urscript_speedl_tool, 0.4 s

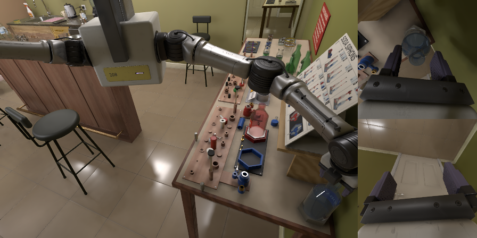R -559 266 336, 0 100 0, 100 0 -7, 94. L 410 550 313, 24 97 10, 39 0 -92, 57. Base. Camera 751, -7 65 76, 99 10 0

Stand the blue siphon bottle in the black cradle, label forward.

speedl(in_tool([0.000, 0.000, 0.000, 0.00, 0.00, 0.00]), a=5) # right
rq_move(0) # right
speedl(in_tool([0.001, 0.001, 0.036, 0.00, 0.00, 0.00]), a=5) # left
rq_move(100) # left
set_base([0.000, 0.000, 0.000])
